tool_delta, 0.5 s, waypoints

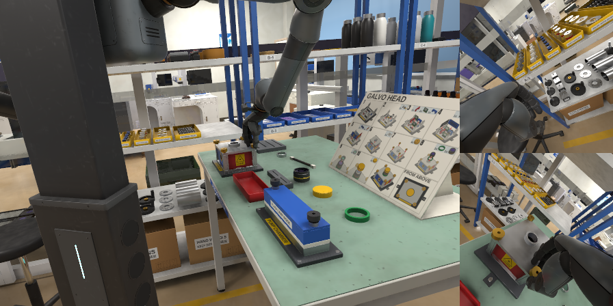R 63 271 1047, 2 100 0, -41 1 91, 23, tips 17 27 123, 25 66 124, 6 67 123, -14 43 56. L -592 289 1116, 1 100 0, 46 -1 -89, 12, tips 16 -32 123, 25 -61 124, 6 -61 125, -13 -40 67. Base. Camera 377, -2 28 96, 100 8 0

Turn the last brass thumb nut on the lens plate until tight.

R498498500498500368499t500502500i500500500m500499501r500499501 L500500500t500500500i500500500m500500500r500500500 B500500500
